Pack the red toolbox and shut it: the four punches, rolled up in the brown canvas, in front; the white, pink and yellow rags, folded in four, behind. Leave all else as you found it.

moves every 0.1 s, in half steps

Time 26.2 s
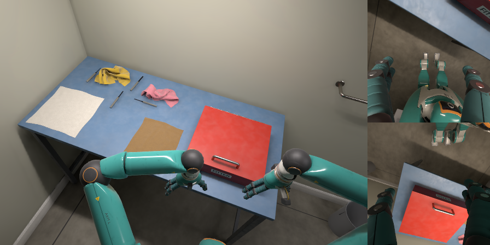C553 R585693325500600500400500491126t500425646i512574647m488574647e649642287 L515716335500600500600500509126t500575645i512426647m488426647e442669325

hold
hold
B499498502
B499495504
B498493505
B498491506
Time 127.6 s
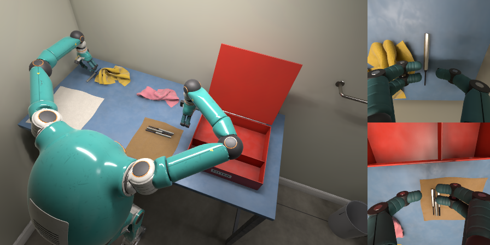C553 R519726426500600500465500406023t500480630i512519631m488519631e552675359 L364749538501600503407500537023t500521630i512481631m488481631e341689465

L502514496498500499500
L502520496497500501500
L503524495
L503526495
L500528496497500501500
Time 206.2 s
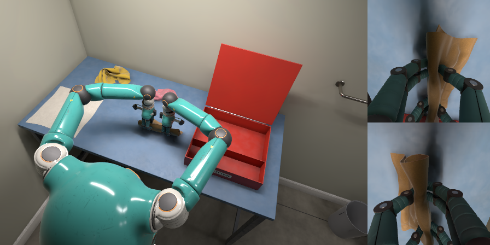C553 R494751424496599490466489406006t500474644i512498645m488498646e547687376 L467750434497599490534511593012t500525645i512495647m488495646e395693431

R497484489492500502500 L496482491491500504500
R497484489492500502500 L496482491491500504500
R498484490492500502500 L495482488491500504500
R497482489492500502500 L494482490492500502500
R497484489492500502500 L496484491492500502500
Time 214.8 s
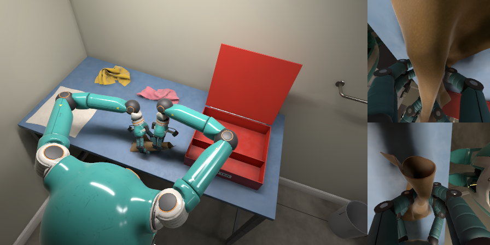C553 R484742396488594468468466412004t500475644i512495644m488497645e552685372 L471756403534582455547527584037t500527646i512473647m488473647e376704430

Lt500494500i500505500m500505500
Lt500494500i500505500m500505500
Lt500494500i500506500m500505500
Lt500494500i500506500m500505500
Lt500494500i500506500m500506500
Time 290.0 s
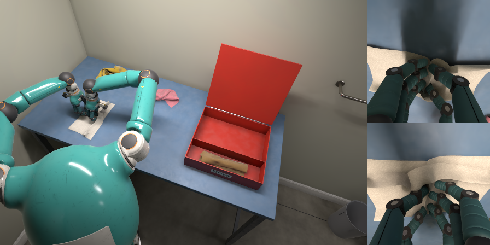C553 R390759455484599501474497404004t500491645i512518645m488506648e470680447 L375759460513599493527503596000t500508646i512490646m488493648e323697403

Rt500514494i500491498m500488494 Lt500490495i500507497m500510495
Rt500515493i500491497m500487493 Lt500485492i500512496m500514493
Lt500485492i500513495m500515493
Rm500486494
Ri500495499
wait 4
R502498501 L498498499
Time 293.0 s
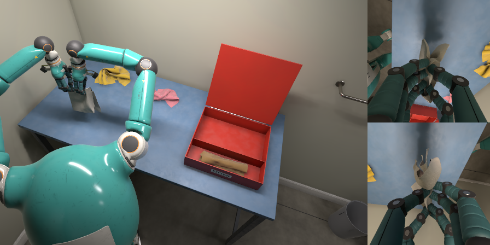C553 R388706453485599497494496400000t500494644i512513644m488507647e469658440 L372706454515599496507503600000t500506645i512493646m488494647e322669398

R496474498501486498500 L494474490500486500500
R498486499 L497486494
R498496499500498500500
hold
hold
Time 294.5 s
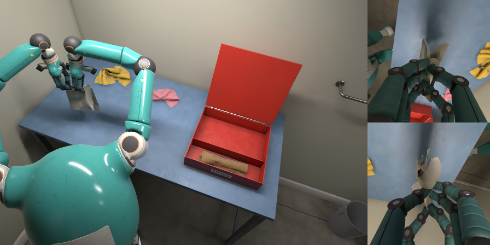C553 R387702453485599497501497400000t500494644i512513644m488507647e468657440 L371703453515599497500503600000t500506645i512493646m488494647e320667397

hold
hold
hold
hold
hold
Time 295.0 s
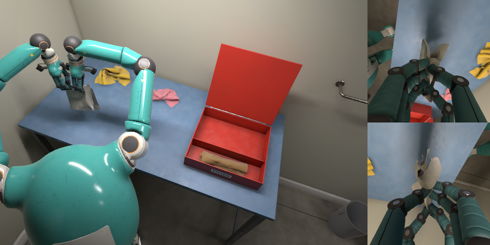C553 R387702453485599497501497400000t500494644i512513644m488507647e468657440 L371703453515599497500503600000t500506645i512493646m488494647e320667397

B500499499
B498496497
L500500500 B496492492
B493487487
B491482483
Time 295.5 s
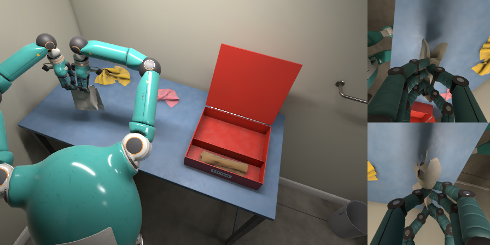C553 R395703453485599497498497400000t500494644i512513644m488507647e474657438 L379703454515599497502503600000t500506645i512493646m488494647e325667398

B489478480
B487474476
L500500500 B485471473
B484468470
B482466468
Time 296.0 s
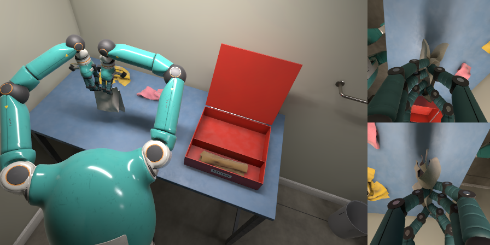C553 R425702452485599499488497401000t500494644i512513644m488507648e500657430 L409703454514599495512503599000t500506645i512493646m488494647e348667404

B481464466
B481464465
B481464465
R500500500 B481465466
B482465467
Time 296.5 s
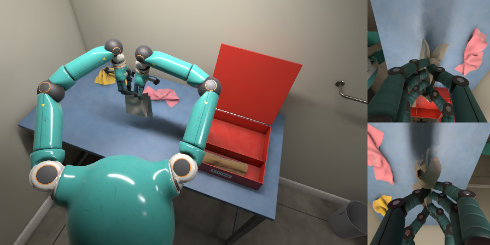C553 R463702446485599501475497403000t500494644i512513644m488507648e534657414 L447703450513599494525503597000t500506645i512493646m488494647e381667408

B483467469
B484469470
B486472473
B488475477
B489479480
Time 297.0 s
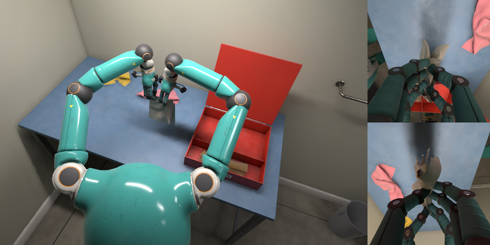C553 R492702438485599502465497406000t500494644i512513644m488507648e560657398 L477703443513599492535503594000t500506645i512493646m488494647e407667409

B491484484
B494488488
B497492493
hold
B500497498
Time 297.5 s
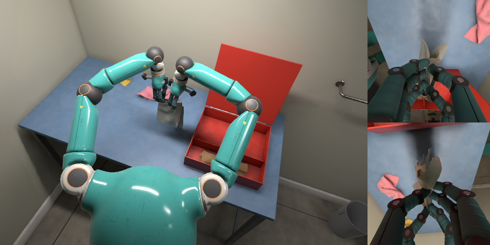C553 R500703435485599503462497407000t500494644i512513644m488507648e569657391 L486703441512599492538503592000t500506645i512493646m488494647e417667408

B500494496
B500489494
B500484491
B500480488
B500477485
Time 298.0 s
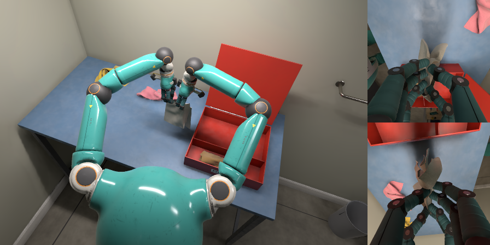C553 R512702433485599503459497409000t500494644i512513644m488507648e578657388 L497703440512599491541503591000t500506645i512493646m488494647e426667410

B499474484
B499470482
B500467480
B500466479
B499465478
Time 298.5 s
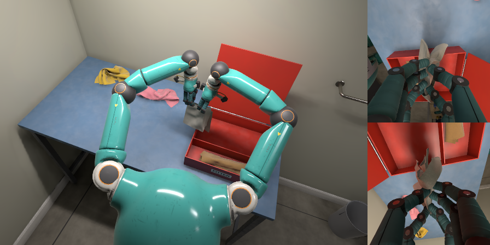C553 R538703429485599504453497412000t500494644i512513644m488507648e600657380 L524703437512599490548503588000t500506645i512493646m488494647e449667412

B499463477
B500462477
B500462477
B499463477
B499464477
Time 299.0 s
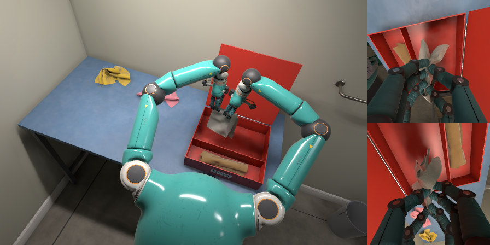C553 R568703422486599505445497416000t500494644i512513644m488507648e625657367 L555703431511599489555503583000t500506645i512493646m488494647e479667412

B499465478
B500467479
B500469481
B500472483
B500476485
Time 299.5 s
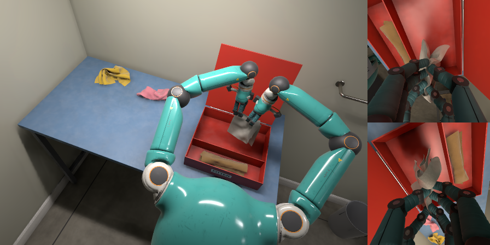C553 R593703414486599507439497421000t500494644i512513644m488507648e647657355 L580703424510599489561503579000t500506645i512493646m488494647e504667411

B500479487
B500483490
B500487492
B500491495
B500496497
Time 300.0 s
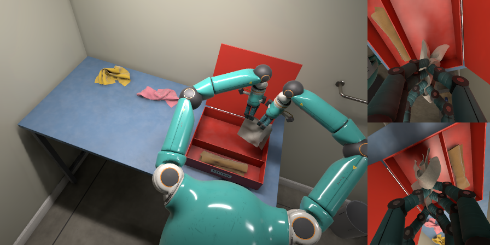C553 R604702410486599507437497423000t500494644i512513644m488507648e657657348 L591703420509599489563503577000t500506645i512493646m488494647e516667409

hold
hold
hold
hold
hold
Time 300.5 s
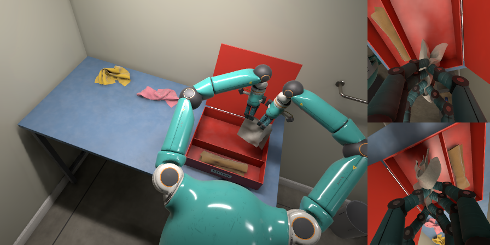C553 R603702410486599507437497423000t500494644i512513644m488507648e657657348 L591703420510599489564503577000t500506645i512493646m488494647e516667409

R500500500 L500500500
hold
hold
hold
hold
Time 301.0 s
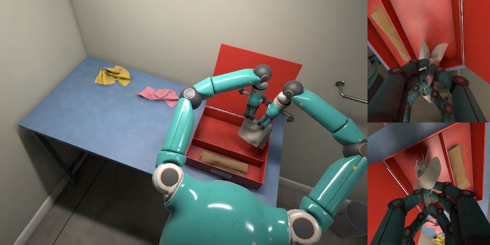C553 R603702410487599507437497423000t500494644i512513644m488507648e657657348 L591703420510599489564503577000t500506645i512493646m488494647e516667409

hold
hold
hold
hold
hold
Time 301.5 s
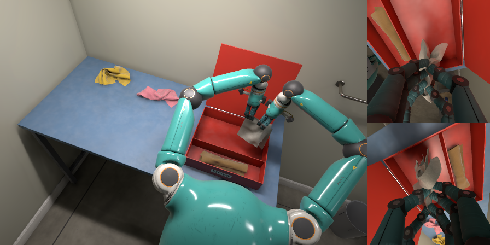C553 R603702410487599507437497423000t500494644i512513644m488507648e657657348 L591703420510599489564503577000t500506645i512493646m488494647e516667409

hold
hold
R503504504504494497500 L499504502504494497500
R504510509507486495500 L496508503507486495500
R504514514510480494500 L494514506508480493500
R504518518511476492500 L495518509511476492500
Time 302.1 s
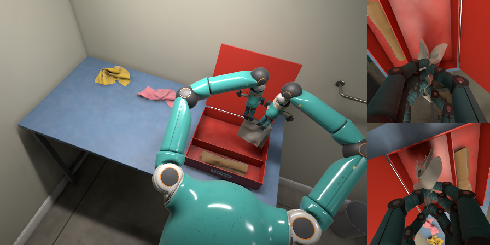C553 R604705412489599511446504416000t500494644i512513644m488507648e657658348 L591705421514599495554496584000t500506645i512493646m488494647e512667410

R508522523514476491500 L499522511514476491500
R509524525516476491500 L501522514514476491500
R510526528518480492500 L504526518516480491500
R511530531517486493500 L507528522518484492500
R513532532517490493500 L508530527517490493500
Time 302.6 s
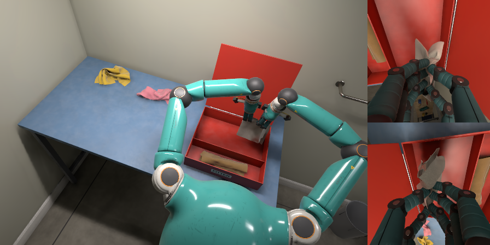C553 R607712420494597524463520409000t500494644i512513644m488507647e659661349 L592712426521597514537479590000t500506645i512493646m488494647e506669412

R512532533517494493500 L511532531515494492500
R512532536517496493500 L512534533514496494500
R512534536514496494500 L512532533514496494500
R512532536514498496500 L513532534514498494500
R513528534511500497500 L512530533512498495500
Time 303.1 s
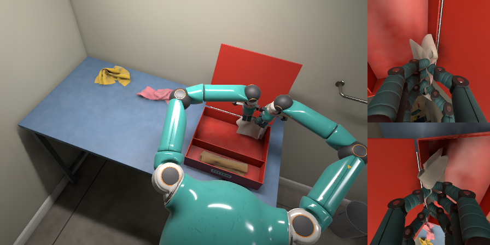C553 R610721430498593537468535412000t500494644i512513644m488507647e660666351 L595721436526593527533465588000t500506645i512493646m488494647e506673413

R512524529509500496500 L512524529509498496500
R508520523508498498500 L508520523506500497500
R504512514 L504512514
L502504505503500499500
hold
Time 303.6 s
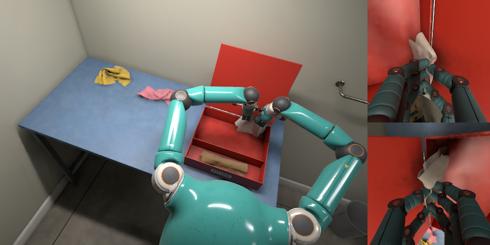C553 R612724434499591541469539413000t500494644i512513644m488507647e660669352 L597724440527591531532461586000t500506645i512493646m488494647e507676414

hold
hold
hold
L498498499
hold
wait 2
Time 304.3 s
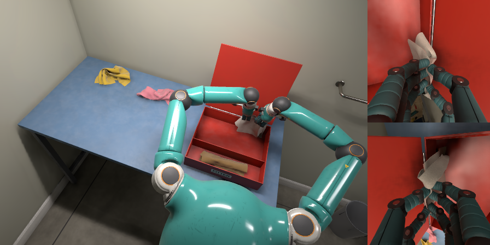C553 R612724434499591541469539413000t500494644i512513644m488507647e660669352 L597724440527591532532461586000t500506645i512493646m488494647e507676414

hold
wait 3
R500508500501502498500 L498508499
R499516497 L498516499497500501500
R498518495e500498500 L496520495
R498514492 L496516491
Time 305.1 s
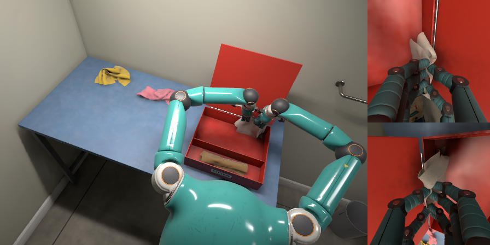C553 R612727434500591541468539414000t500494644i512513644m488507647e660669352 L596727439527591530532462587000t500506645i512493646m488494647e506677414

R495510484 L493512483
R493508476499500502500 L490506476
R488508467496500503500 L487506468497500501500
R487506461 L486506463495500502500
R487508461496500500500 L485506460495500502500
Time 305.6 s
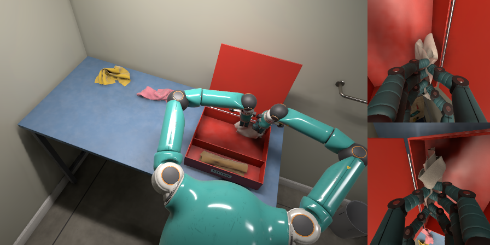C553 R609729427499592540468538413000t500494644i512513644m488507647e662669350 L594729432527592529532463587000t500506645i512493646m488494647e504677414

R488510464495500502500 L486508463496500503500e489492499
R488514464494500503500 L485514465495500502500
R488520464494500503500 L487520466494500503500
R488526467493500501500 L487526466494500503500
R489528469493500501500 L487528468494500503500
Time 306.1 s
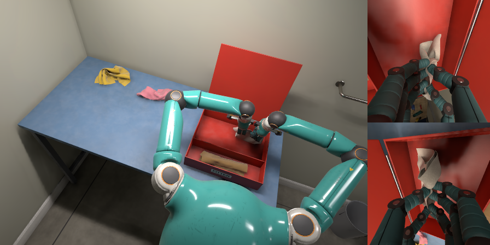C553 R605734417498593535467533411000t500494644i512513644m488507647e664669348 L590734422525594525533468589000t500506645i512493646m488494647e501678415

R490530472494500503500 L487530473492500502500
R491532475494500503500 L491530475492500502500
R493532478492500502500 L492532477492500502500
R494534481492500502500 L492534480492500502500
R495536484492500502500 L493534483494500503500
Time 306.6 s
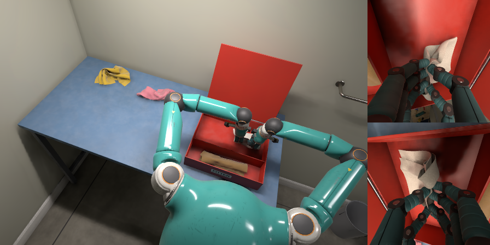C553 R603742410495595529467526409000t500494644i512513644m488507647e664673349 L588742415522596518533475591000t500506645i512493646m488494647e501682415

R495536484495500502500e500510504 L494534486495500502500
R497532489497500501500 L495532488
R498530492 L495530493
R498528495 L498526495
R498526495 L498526495e500504500
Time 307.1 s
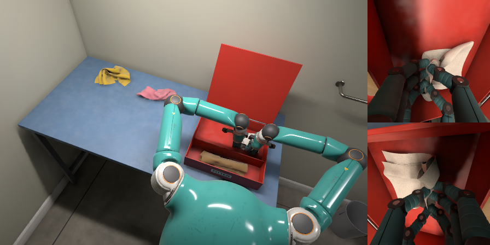C553 R602751407494596527467523409000t500494644i512513644m488507647e664676350 L587751412522596516533478592000t500506645i512493646m488494647e501687416

R499522497 L497522496e503502499
R501518498 L498516499e500508500
R501514498 L498514499
hold
hold
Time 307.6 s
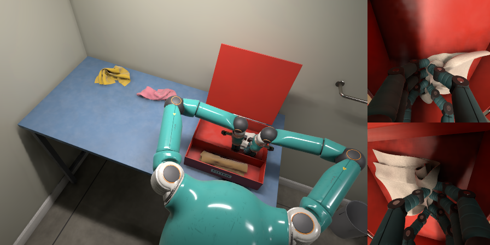C553 R602755407494596527467524409000t500494644i512513644m488507648e664678351 L586755412522596516533478592000t500506645i512493646m488494647e501688416

hold
hold
hold
R500500500495500502500t500510495i500497499m500488494 L500500500495500502500t500489494i500507497m500511495
R500500500491500504500t500498499i500503501m500500498 L500500500491500504500t500501498i500497500m500499498
R500500500488500505500t500484501i500510502m500514499 L498500499488500505500t500515500i500485501m500485499
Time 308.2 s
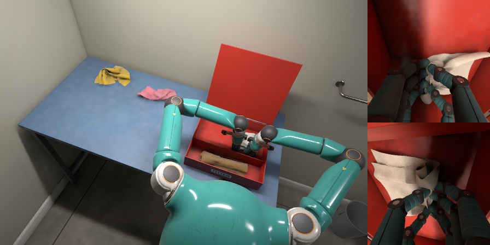C553 R601755406493597524466520408000t500494644i512513645m488507647e664678351 L586755412520597513533481592000t500507645i512493645m488494647e501688416

R501500498486500504500t500480501i500512502m500518499 L499498497488500505500t500520501i500482501m500481500
R500498500486500504500t500480501m500517500 L499498497486500504500t500518501i500485501m500482501
R498498499488500505500t500491501m500509500 L501498498486500504500t500509500m500491500
R498498499486500506500 L501500498486500506500
R499500497486500506500t500501500 L501500498486502506500
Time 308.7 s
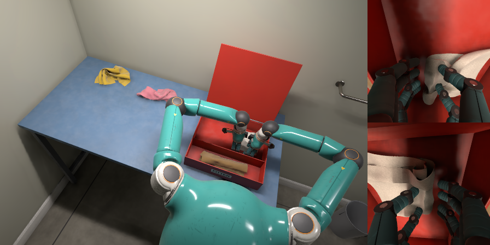C553 R601755406489599511466507406035t500473645i512525646m488525646e663679352 L586754411516599500534495594034t500527645i512475647m488475646e503689416

R499500497486500504500t500501500 L498498499486500504500
R498500499486500504500 L498498499486500504500
R498498499488500505500 L501498498489500503500
R500498500491500504500 L501500498491500504500
hold
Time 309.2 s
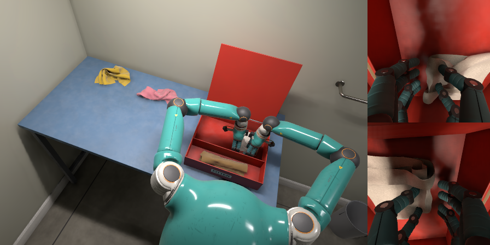C553 R601754405484599500466494406034t500474645i512525646m488525646e662681354 L586754410512599489534507594035t500527645i512475647m488475646e504691416

hold
hold
R500486500 L499484502
R502470501 L497464505503500499500
R503454504503500499500 L494448508505500498500
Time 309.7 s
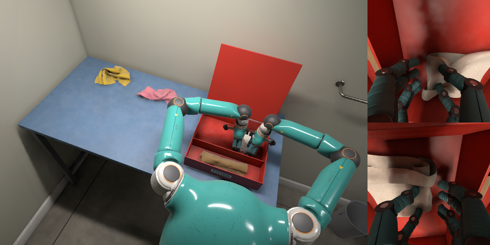C553 R601751405484599500466494406034t500474645i512525646m488525646e662680353 L586751411512599489534506594035t500527645i512475647m488475646e504689416

R503446506504500497500 L488440510505500498500
R503442506502500496500 L477440513504502502500
R506444506498500495500 L469444515503502506500
R510444507498500492500e487464500 L466446518503500506500
R510444507498500492500 L463446519503500506500
